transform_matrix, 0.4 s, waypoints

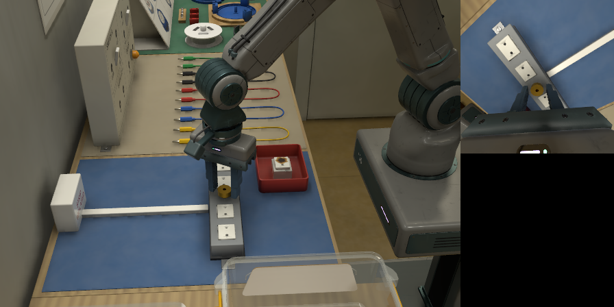R 512 166 57, -1 -1 -100, 86 -51 0, 37. Base. Camera 552 948 718, -5 -80 -60, -100 7 -1
matrix: 0.508 0.861 -0.007 0.512 0.861 -0.508 -0.009 0.166 -0.011 -0.002 -1.000 0.057; gripper: 0.037
base: 0.000 0.000 0.000

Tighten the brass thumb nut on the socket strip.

matrix: -0.329 0.944 -0.009 0.512 0.944 0.329 -0.003 0.166 0.000 -0.009 -1.000 0.056
